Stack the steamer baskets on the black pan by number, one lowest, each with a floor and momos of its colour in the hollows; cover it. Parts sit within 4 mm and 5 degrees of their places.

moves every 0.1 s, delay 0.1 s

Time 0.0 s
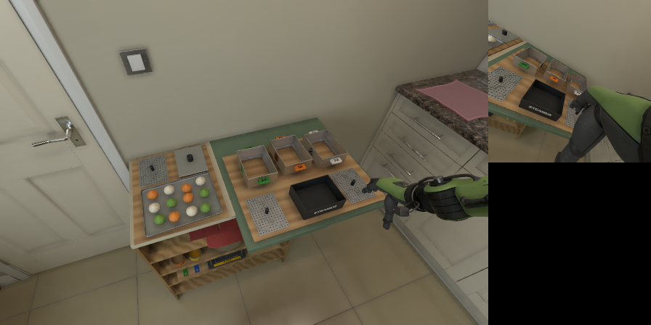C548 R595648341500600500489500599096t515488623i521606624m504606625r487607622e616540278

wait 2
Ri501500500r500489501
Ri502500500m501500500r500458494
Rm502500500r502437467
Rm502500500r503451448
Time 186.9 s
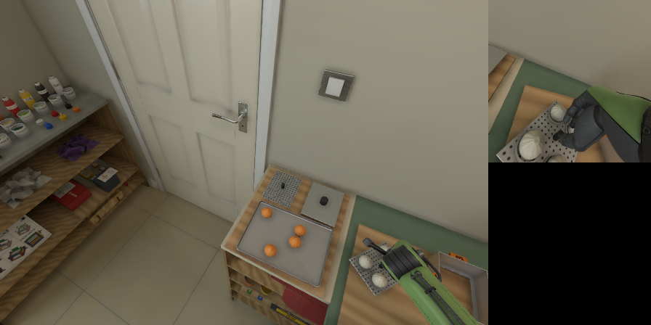C548 R612690317503600501582497558018t515530625i524563625m506563625r490540567e597617233

R500518501499500502500
R500517500
R501513500500500501500
R500507500500500501500
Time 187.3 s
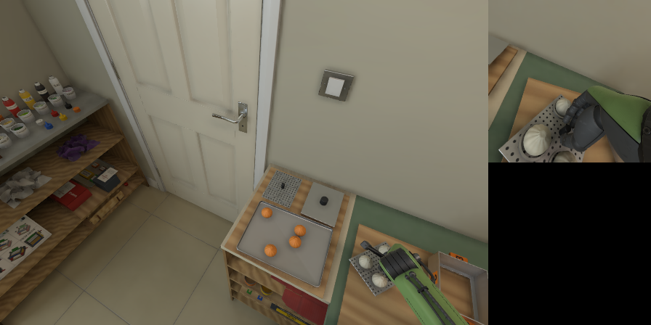C548 R613697317500600500582500558018t515530625i524563625m506563625r490540567e593620234

hold
R500500500
Rt500505500i500497500m500496500
Rt500506500i500496500m500495500
Rt500506500i500496500m500495500
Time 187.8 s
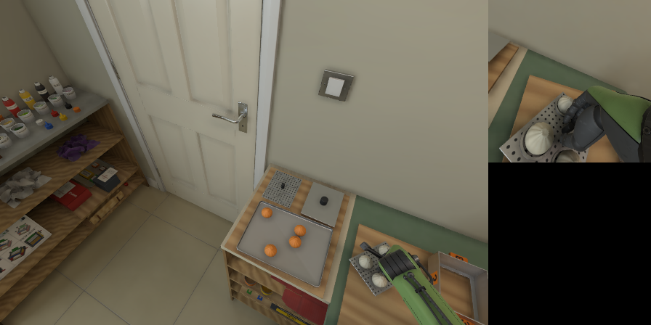C548 R613698318499600500582501558013t515533625i524562625m506561626r490540567e593620235

Ri500496500m500495500
Rt500500499i500496500m500499499
Rt500502499i500499500m500498499
Rt500507498m500497499r500500498
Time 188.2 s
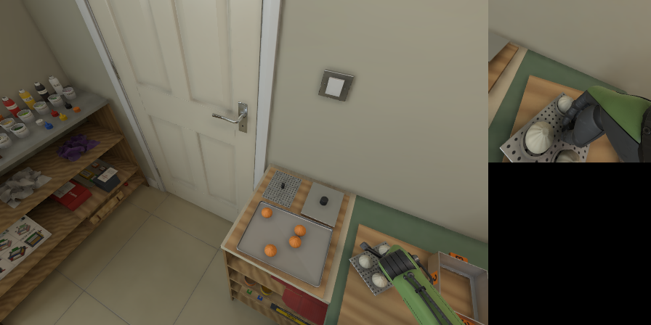C548 R613698318499600500582501558008t515534625i524558626m506558625r490540567e593620235

Rm500498499r500500497
Ri499499499r500500497
Ri499498499m500497499r500500497
Rt500505499
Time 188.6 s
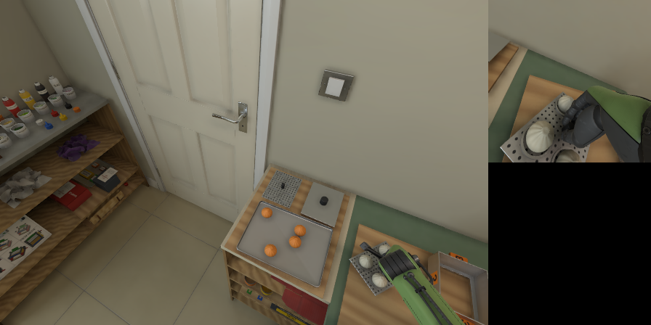C548 R613698318499600500582501558007t515536624i524559625m507558626r490540562e593620235

Rr500501498
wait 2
R500499500t501506498i500497499r500500499
R500498500t501507498m499496498r500500498
R500496500500501500500r500501498
R500492500500503500500i499497499
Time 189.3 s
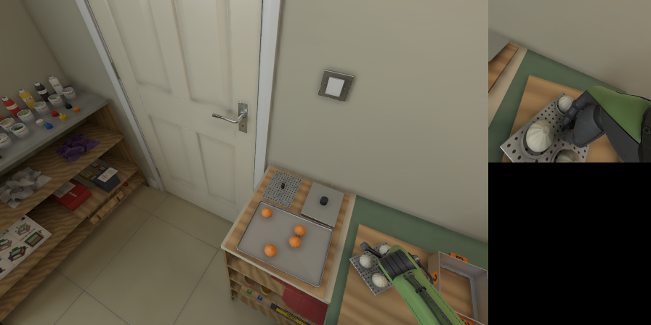C548 R613698317500600500582501557006t515537625i524559625m506558625r490542559e593620234

R499486500500506499500
R499480501501509499500
R498472503501512499500t500507498r500500499
R496466507501514498500i499496499
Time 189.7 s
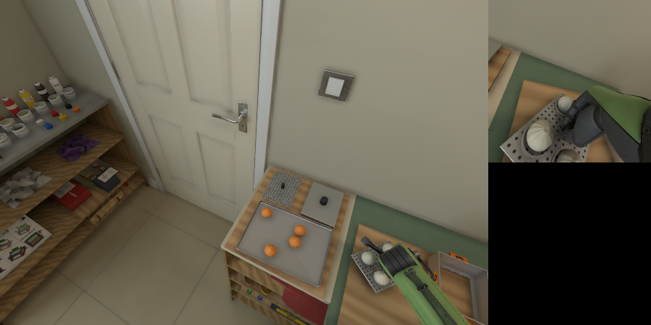C548 R613690318501600500588499547006t515537625i524559625m506557625r490542559e595618235

R494459513500516498500
R492455517500517498500
R491452520500515498500
R491451520500511498500
